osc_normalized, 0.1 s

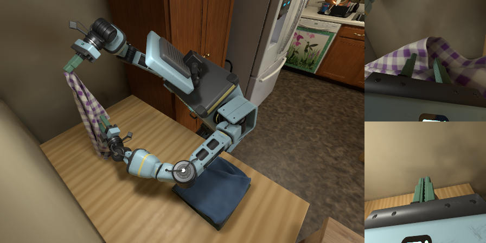R 630 -136 1325, 87 24 -43, 27 -96 0, 2. L 600 -138 1034, 10 -94 32, 47 -24 -85, 41. Base. Camera 609 633 1644, -38 -61 -69, -84 55 -2

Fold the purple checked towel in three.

[0.000, 0.000, 0.000, 0.000, 0.000, 0.000, 0.95, 0.000, 0.000, 0.025, 0.014, -0.001, 0.000, -0.01, 0.000, 0.000, 0.000]
